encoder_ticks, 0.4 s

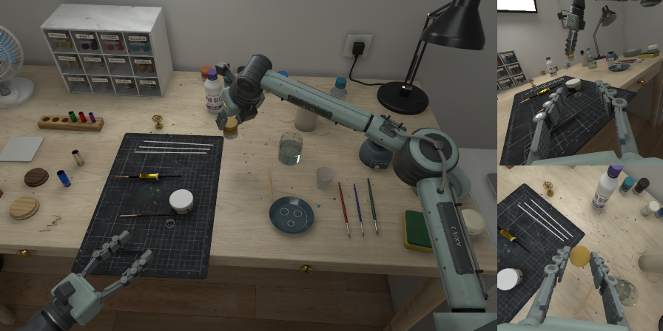R joints 114 40 -106 63 -92 75 38, 772 -348 151, 48 -13 -87, -26 -96 0, 40. L joints 61 40 -65 78 157 -47 91, 666 15 69, 17 -98 0, -98 -17 0, 61. Torso joints 200. Camera 234 84 755, 49 -45 -75, -67 -74 1
3347,2501,844,2766,1005,2899,2484,40,2745,2501,1311,2933,3834,1513,3085,61,200

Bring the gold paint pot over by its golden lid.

3359,2483,867,2899,1003,2912,2562,31,2745,2502,1310,2934,3834,1514,3085,62,200
